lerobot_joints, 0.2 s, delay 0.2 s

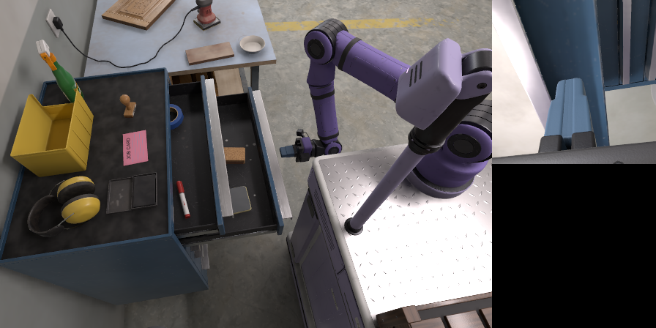R joints -36 82 3 123 -55 -102 -112, 487 332 21, 1 100 -1, 0 -1 -100, 0. Camera -144 567 1004, 52 -7 -85, -16 -99 -1
{"j1.pos": -36.0, "j2.pos": 82.0, "j3.pos": 3.2, "j4.pos": 122.9, "j5.pos": -54.6, "j6.pos": -102.1, "j7.pos": -111.8, "grip.pos": 0}

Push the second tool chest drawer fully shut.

{"j1.pos": -34.5, "j2.pos": 81.9, "j3.pos": 8.2, "j4.pos": 120.1, "j5.pos": -54.0, "j6.pos": -96.6, "j7.pos": -111.9, "grip.pos": 0}
